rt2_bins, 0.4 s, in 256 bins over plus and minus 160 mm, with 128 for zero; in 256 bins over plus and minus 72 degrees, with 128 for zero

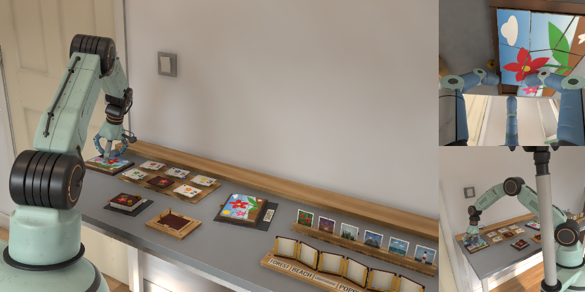R 497 336 819, -2 26 -96, -90 42 14, 42, tips 0 -31 133, 26 16 132, -23 13 131. Base. Camera -587 -695 1427, 83 43 -36, 47 -88 3

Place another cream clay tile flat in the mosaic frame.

0 128 128 140 128 128 128 179 128 128 128 128 128 128 127 128 128 128 128 128
